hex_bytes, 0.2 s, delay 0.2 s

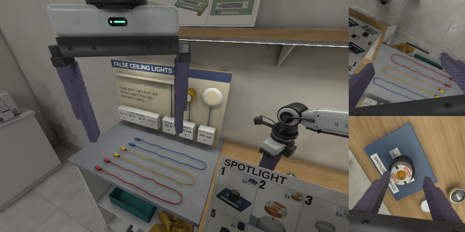R 352 489 386, 0 100 0, 86 -1 52, 64. L -62 150 206, 0 100 0, -99 0 -16, 128. Base. Camera 595, 0 52 85, 100 0 0

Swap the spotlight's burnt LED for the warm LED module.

746A118B18008008007A1800800800800800800000800800800
